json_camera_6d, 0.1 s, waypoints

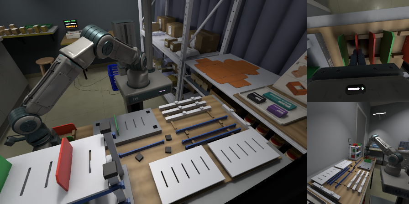R -400 231 584, 2 78 63, -34 -59 73, 3. Base. Camera 1420, -1 -78 -63
{"arm": {"position": [-0.400, 0.231, 0.584], "rotation": [-0.942, 0.223, -0.252, -0.336, -0.589, 0.735], "gripper": 0.003}, "base": [0.000, 0.000, 0.000]}

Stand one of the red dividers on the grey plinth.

{"arm": {"position": [-0.385, 0.191, 0.562], "rotation": [-0.882, 0.306, -0.357, -0.470, -0.557, 0.685], "gripper": 0.000}, "base": [0.000, 0.000, 0.000]}
